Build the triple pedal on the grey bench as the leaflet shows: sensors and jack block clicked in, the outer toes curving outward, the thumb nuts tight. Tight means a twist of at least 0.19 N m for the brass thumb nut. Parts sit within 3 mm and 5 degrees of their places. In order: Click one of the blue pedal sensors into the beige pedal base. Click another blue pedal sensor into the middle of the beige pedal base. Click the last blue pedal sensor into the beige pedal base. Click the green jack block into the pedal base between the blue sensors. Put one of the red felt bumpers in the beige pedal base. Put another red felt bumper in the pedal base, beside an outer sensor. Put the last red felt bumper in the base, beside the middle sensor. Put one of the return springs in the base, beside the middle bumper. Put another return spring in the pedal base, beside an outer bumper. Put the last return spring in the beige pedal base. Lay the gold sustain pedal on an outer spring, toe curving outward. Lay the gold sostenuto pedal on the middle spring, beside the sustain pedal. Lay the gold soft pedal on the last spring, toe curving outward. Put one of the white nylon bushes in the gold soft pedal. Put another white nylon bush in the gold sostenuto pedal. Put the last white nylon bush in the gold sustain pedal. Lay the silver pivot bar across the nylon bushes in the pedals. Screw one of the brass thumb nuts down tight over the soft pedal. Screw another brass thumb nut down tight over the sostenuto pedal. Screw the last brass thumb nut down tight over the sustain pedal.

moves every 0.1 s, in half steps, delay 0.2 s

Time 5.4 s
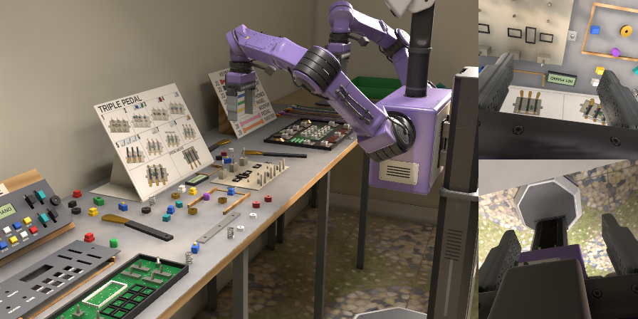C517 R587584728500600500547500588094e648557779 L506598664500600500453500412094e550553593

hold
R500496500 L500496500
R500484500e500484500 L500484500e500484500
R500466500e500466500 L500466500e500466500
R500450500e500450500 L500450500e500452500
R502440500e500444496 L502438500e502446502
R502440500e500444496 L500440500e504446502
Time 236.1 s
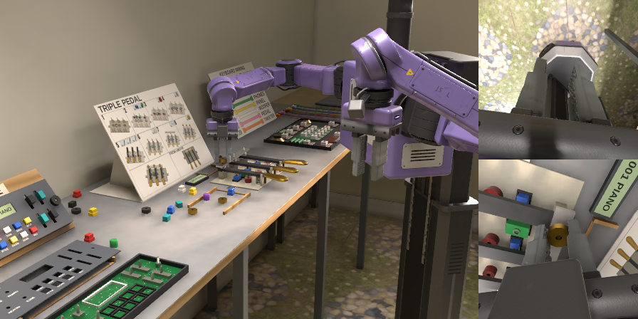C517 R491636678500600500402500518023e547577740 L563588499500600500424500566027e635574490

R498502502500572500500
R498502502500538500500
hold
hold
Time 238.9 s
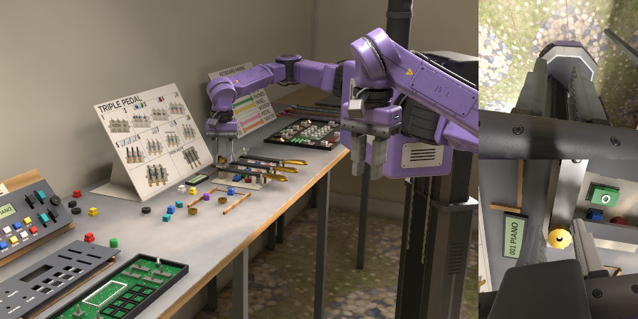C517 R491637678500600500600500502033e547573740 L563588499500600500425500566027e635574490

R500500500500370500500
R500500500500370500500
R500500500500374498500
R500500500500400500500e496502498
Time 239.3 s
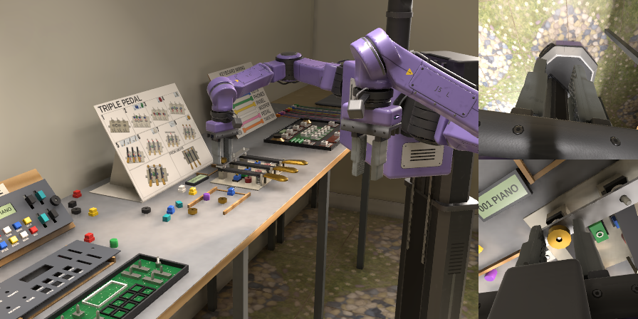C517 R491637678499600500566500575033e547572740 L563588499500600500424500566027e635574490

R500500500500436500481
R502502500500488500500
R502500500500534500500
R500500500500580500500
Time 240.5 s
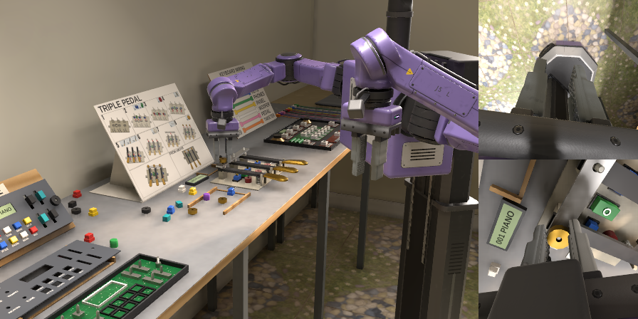C517 R491637678500600500600500509024e547572740 L563588500500600500424500566027e635574490

R498500500500630500500
R498500500500630500500
R498500500500630500500
R496500500500632500500
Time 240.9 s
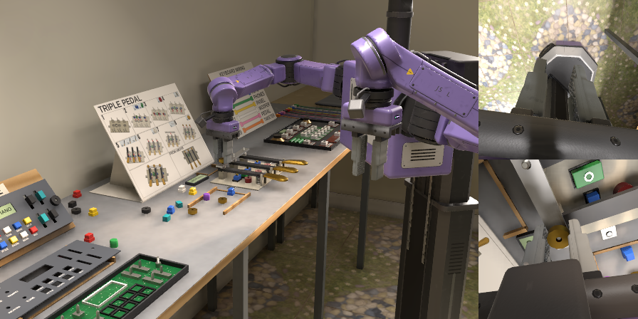C517 R491637678500600500574500433024e547574740 L563588499500600500425500566027e635574490

R496500500500632500500
R496500502500630502500e500510500
R496500502500630502500
R496500502500630502500
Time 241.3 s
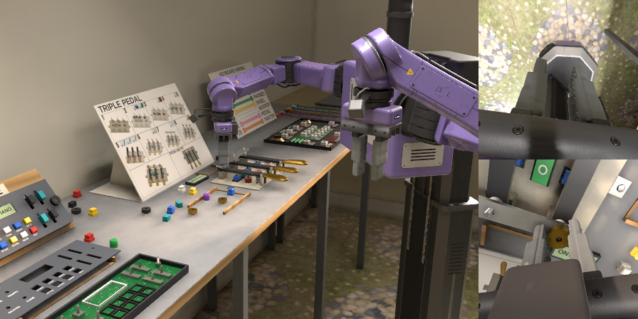C517 R491637678500600500490500401024e547575740 L563588499500600500424500566027e635574490

R496500502500632500500
R496500502500632500500
R496500503502632500500
R498500504502630500500e500512500 Le500500498
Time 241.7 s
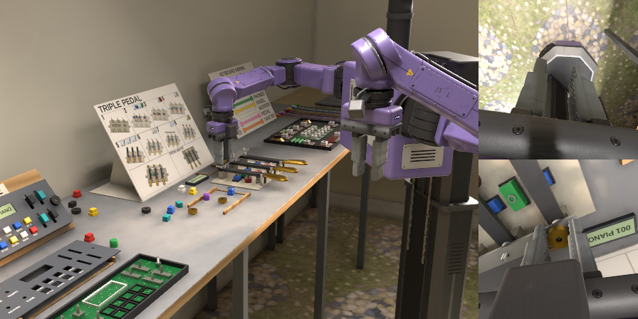C517 R491637677500600500426500432024e547576740 L563588499500600500424500565027e635574490

R498500504502630500500
R498500504500632500500
R498500504500626500500
R500500504500600500500
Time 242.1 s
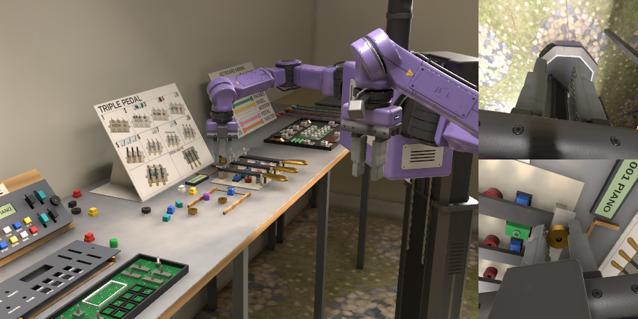C517 R491637677500600500400500508024e547577740 L563588499500600500424500566027e635574490

R500500504502570500500
R500500504502536500500
hold
hold
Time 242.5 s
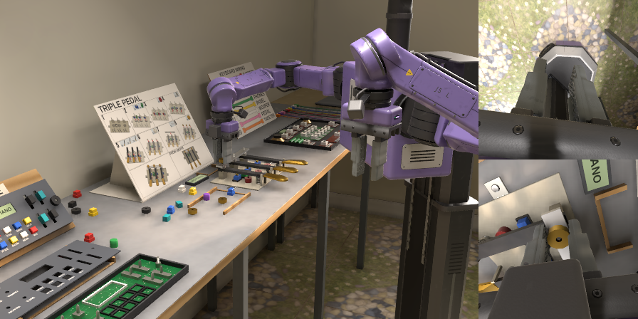C517 R491637677500600500423500564024e547578740 L563588499500600500424500566027e635574490

hold
R500500502500500500500
hold
hold
hold
R500500500500500500500
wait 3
R500500502500476500510
R500500504500448500508
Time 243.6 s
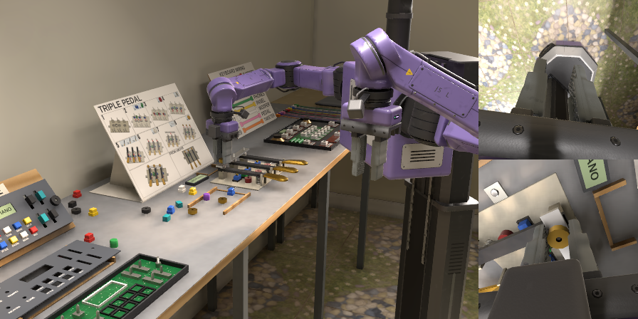C517 R491637677500600500424500565024e547578740 L563588499500600500425500566027e635574490

R500500504500414500500
R500500504500390500500
R500500504500374500500
R500500504500368500500
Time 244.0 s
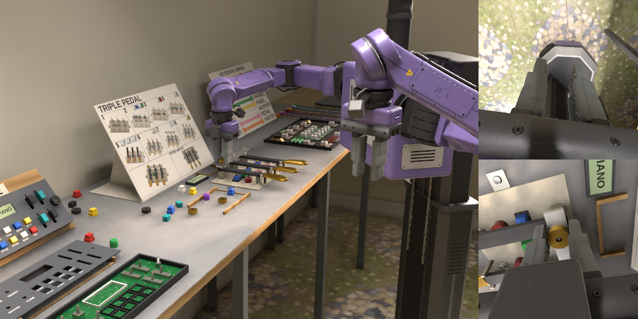C517 R491637677500600500409500542024e547578740 L563588499500600500424500566027e635574490

R500500502500368500500
R500498500500370500500
R500498498500370500500
R500500500500368500500e500498502
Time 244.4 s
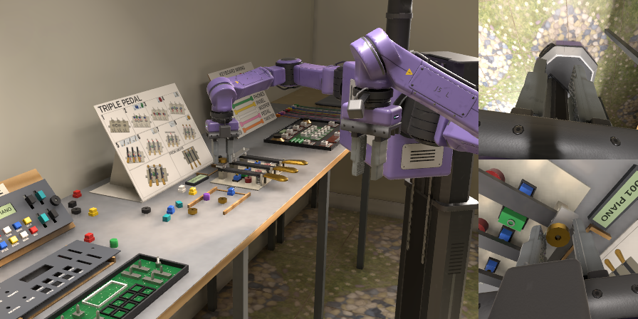C517 R491637678500600500411500454032e547576740 L563588500500600500424500566027e635574490

R500500500500368500500
R500500500500368500500
R500500500500370500500
R500500500500370500500
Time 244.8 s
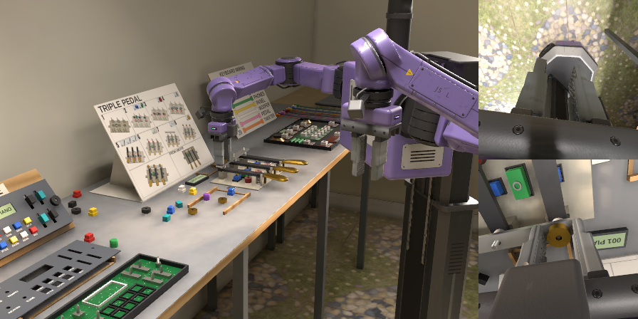C517 R491637678500600500464500407032e547575740 L563588499500600500424500566027e635575490

R500500500500370500500
R500500500498368500500
R500500500498368500500e502500502
R500498500500370500500
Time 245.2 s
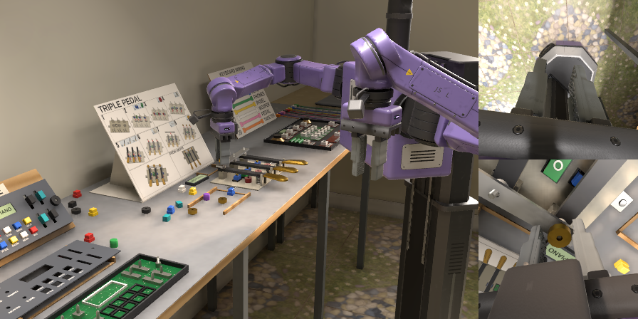C517 R491637678500600501544501410032e547574740 L563588499500600500424500566027e635574490

R500500500500370500500
R500500500500370500500
R500500500500370500500
R500500500500370500500
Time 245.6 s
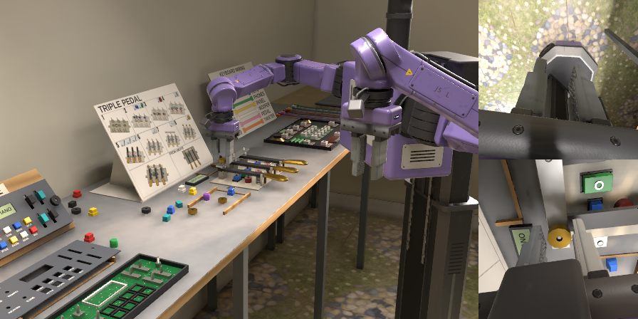C517 R491637678500600500596500472032e547573740 L563588499500600500424500566027e635574490

R500500500500368500500
R500500500500368500500e500498500
R500498500500368500500
R502500500500374498500
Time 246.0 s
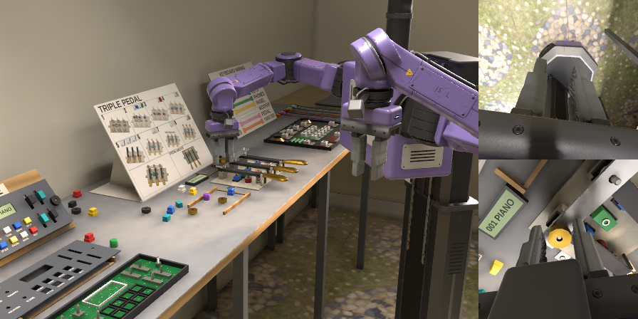C517 R491637678500600500579500561032e547571740 L563588499500600500424500566027e635574490

R500500500500400500500
R500502500500436500481
R500500500500488500500
R500500500500534500500
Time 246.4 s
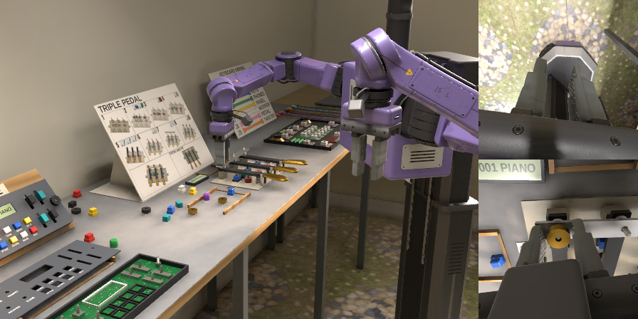C517 R491637678500600500524500597032e547571740 L563588499500600500424500566027e635575490

R500500502500580500500
R500500500500610500500
R500500500500626500500e498510500
R500500500500630500500
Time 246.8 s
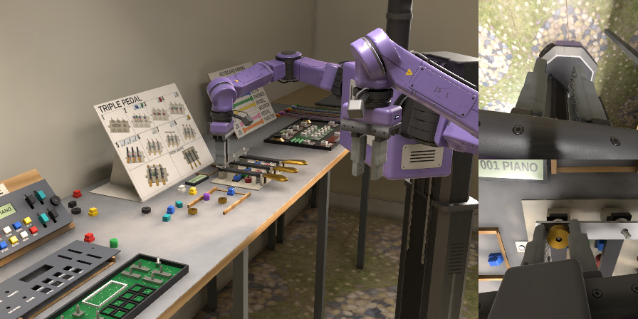C517 R491637678500600500535500594025e547571740 L563588499500600500424500566027e635575490

R500500500500632500500
R500500500500632500500
R500500500500632500500
R498500500500630500500
